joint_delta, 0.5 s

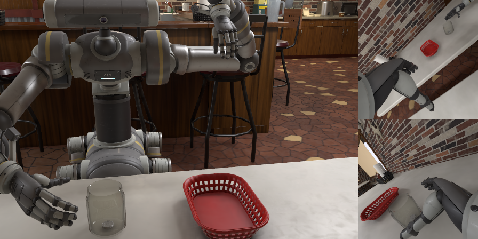R joints 111 24 -45 55 110 -53 12, 913 -62 832, -20 90 -39, 98 22 0, 81, tips 13 -23 96, 18 103 96, 3 103 97, -11 103 94, -24 99 77. L joints 25 82 88 135 106 -111 40, 480 356 1036, 0 0 -100, -100 0 0, 81, tips 13 10 103, 18 -89 104, 3 -89 105, -11 -90 102, -24 -88 86. Torso joints 30. Camera 1521 44 1191, -93 16 -33, 17 99 0

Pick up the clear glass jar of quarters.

R491494496512491516509500t500505503i500493504m500494504r500493505l500494505
